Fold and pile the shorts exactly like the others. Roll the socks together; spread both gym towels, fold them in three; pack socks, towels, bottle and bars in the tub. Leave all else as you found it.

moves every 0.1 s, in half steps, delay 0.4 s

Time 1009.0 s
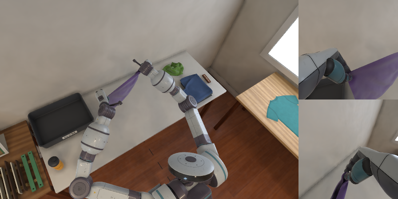C557 R510797515465590525556499583000t522547653i530564655m506558654e604810442 L444791438501588548560538430000t520455654i526438654m507442653e430799290

R504508474495496496500 L464478517499506510500
L477488509
R503502497
L494498500
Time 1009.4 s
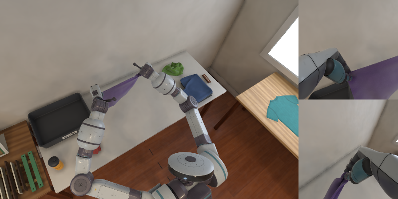C557 R512800508467592521553500585000t522547653i530564655m506558654e607813443 L434785443496589546554541426000t520455654i526438654m507442653e432796294

hold
L496498499
hold
hold
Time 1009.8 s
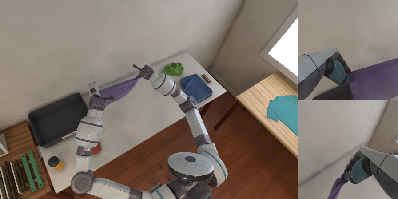C557 R511801505467593519551501586000t522547653i530564655m506558654e608814443 L431783445494589546551542425000t520455654i526438654m507442653e432795296

R494500513501500498500 L483512514499500502500
R486502525501498498500 L472528529499498502500
R480504533 L466538540499498502500
R479506534501498498500e484488494 L465536538499498504500
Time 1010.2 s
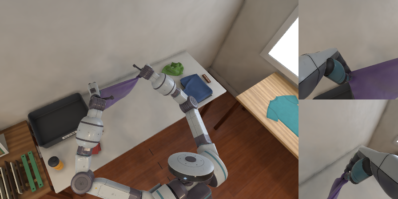C557 R512801505467593519551501586000t522547653i530564655m506558654e608814443 L431783445494589546551542425000t520455654i526438654m507442653e432795296

R480502530503498500500e483484496 L469534536499498504500e505506525
R481500528503498500500 L472534536499498504500e508506528
R481500528502496501500 L470534535e508508528
R480502530 L469536536499498504500
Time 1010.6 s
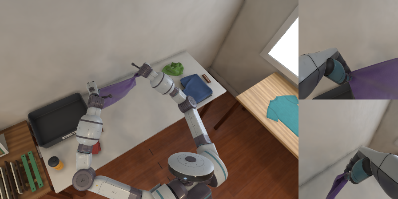C557 R508801511468593518550501586000t522547653i530564655m506558654e604812442 L426789451493589545551542425000t520455654i526438654m507442653e433797300

R478502531502498501500 L469536536
R480508530503498500500 L473540535499498504500
R486514520 L482534524
R495524509 L492532509503500503500
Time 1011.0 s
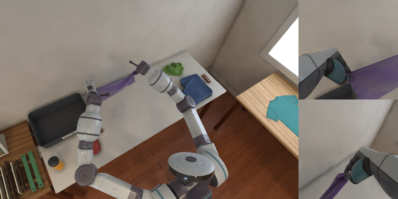C557 R504801517468593518548500588000t522547653i530564655m506558654e600809441 L420796458490590543551542425000t520455654i526438654m507442653e435798306

R500530503 L499528502506500502500
R500528503 L497528500505500504500
R499530504500500500500 L499532502505500504500
R500532503 L499532502e493514489
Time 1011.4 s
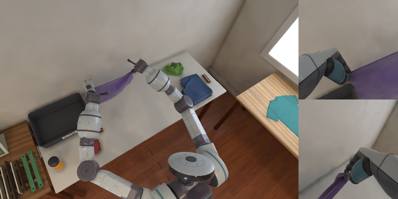C557 R500804522468593518547500588000t522547653i530564655m506558654e595807439 L415804465488590542550542425000t520455654i526438654m507442653e437801312

R508530491498500499500 L506530490503500503500e490512478
R517528477 L515528476503500503500e486516467
R520518470500500497500 L519520469504500501500
R522526469498500496500e529520509 L520526467503500500500
